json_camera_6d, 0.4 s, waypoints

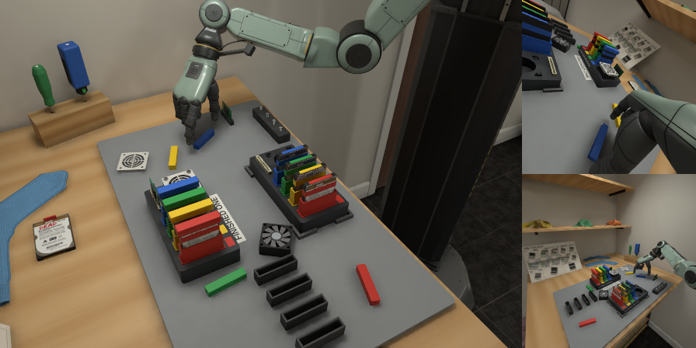R -146 -118 1050, 0 76 65, -45 58 -68, 65, tips 19 -1 149, 19 114 150, 8 52 89, -13 48 80. Base. Camera 649, 0 -76 -65
{"arm": {"position": [-0.146, -0.118, 1.050], "rotation": [0.893, 0.295, -0.340, -0.450, 0.581, -0.678], "gripper": 0.065, "thumb": [0.019, -0.001, 0.149], "index": [0.019, 0.114, 0.150], "middle": [0.008, 0.052, 0.089], "ring": [-0.013, 0.048, 0.080]}, "base": [0.000, 0.000, 0.000]}

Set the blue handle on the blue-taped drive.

{"arm": {"position": [-0.145, -0.107, 1.059], "rotation": [0.889, 0.300, -0.346, -0.458, 0.579, -0.675], "gripper": 0.058, "thumb": [0.019, 0.004, 0.149], "index": [0.019, 0.107, 0.150], "middle": [0.008, 0.052, 0.089], "ring": [-0.013, 0.048, 0.080]}, "base": [0.000, 0.000, 0.000]}
